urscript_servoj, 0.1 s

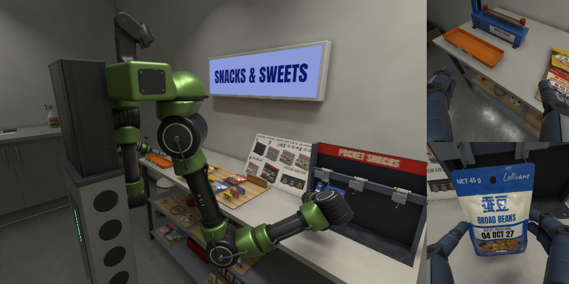R joints 53 12 113 75 -109 52, 524 -475 151, 86 2 -51, 2 -100 -1, 93, tips 0 -56 145, 12 54 146, -12 54 147. L joints 75 -9 142 71 -108 64, 340 499 161, 71 41 -57, 50 -87 0, 126, tips 0 75 145, 12 -74 147, -12 -74 147. Torso joints 517. Base. Camera -251 -698 591, 66 71 -26, 73 -68 -1
servoj([0.9181, 0.2025, 1.9773, 1.3134, -1.9016, 0.9119]) # right
rq_move(67) # right
set_thumb([0.000, -0.056, 0.145]) # right
set_index([0.012, 0.054, 0.146]) # right
set_middle([-0.012, 0.054, 0.147]) # right
servoj([1.3139, -0.1506, 2.4762, 1.2381, -1.8883, 1.1193]) # left
rq_move(0) # left
set_thumb([0.000, 0.075, 0.145]) # left
set_index([0.012, -0.074, 0.147]) # left
set_middle([-0.012, -0.074, 0.147]) # left
set_torso([0.517])
set_base([0.000, 0.000, 0.0000])

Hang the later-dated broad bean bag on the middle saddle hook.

servoj([0.9716, 0.2811, 1.8382, 1.3370, -1.9052, 0.8100]) # right
rq_move(97) # right
set_thumb([0.000, -0.054, 0.145]) # right
set_index([0.012, 0.051, 0.146]) # right
set_middle([-0.012, 0.052, 0.147]) # right
servoj([1.3126, -0.1513, 2.4750, 1.2366, -1.8873, 1.1183]) # left
set_base([0.000, 0.000, -0.0004])
